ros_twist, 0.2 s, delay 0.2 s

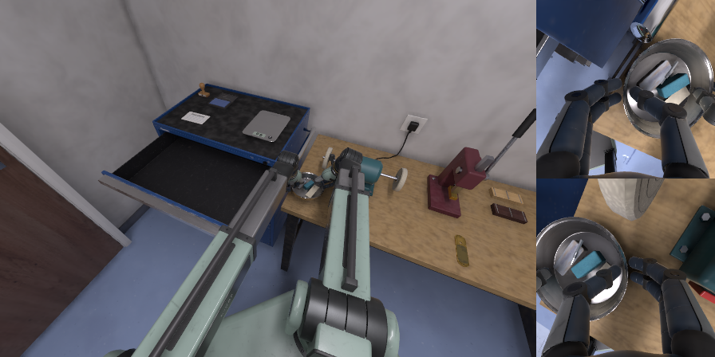R 517 -461 859, 36 2 -93, -23 -97 -11, 11, tips 0 -15 145, 12 12 146, -12 14 146. L 549 -322 859, 24 -24 -94, -22 -96 19, 10, tips 0 14 146, 12 -13 147, -12 -13 147. Camera 33 -28 1583, 62 -22 -75, -34 -94 0

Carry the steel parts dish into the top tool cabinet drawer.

right_twist: {linear: {x: 0.000, y: 0.000, z: 0.000}, angular: {x: 0.00, y: 0.00, z: 0.00}}
right_gripper: {position: 0.000}
right_thumb: {thumb_x: 0.000, thumb_y: 0.012, thumb_z: 0.000}
right_index: {index_x: 0.000, index_y: -0.015, index_z: 0.001}
right_middle: {middle_x: 0.000, middle_y: -0.014, middle_z: 0.000}
left_twist: {linear: {x: 0.000, y: 0.000, z: 0.000}, angular: {x: 0.00, y: 0.00, z: 0.00}}
left_gripper: {position: 0.000}
left_thumb: {thumb_x: 0.000, thumb_y: -0.006, thumb_z: 0.000}
left_index: {index_x: 0.000, index_y: 0.013, index_z: 0.000}
left_middle: {middle_x: 0.000, middle_y: 0.013, middle_z: 0.000}
